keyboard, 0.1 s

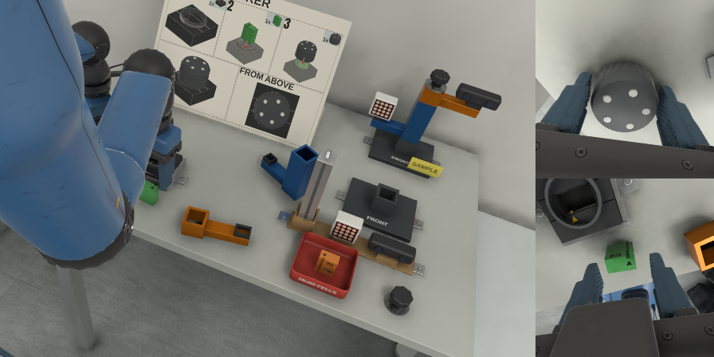R -107 658 614, 1 100 0, 89 -1 -45, 52. L -242 712 757, 0 100 0, 56 0 -83, 68. Base. Camera 1529, 12 71 69, 99 -17 0

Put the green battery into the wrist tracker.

R> a1 w1
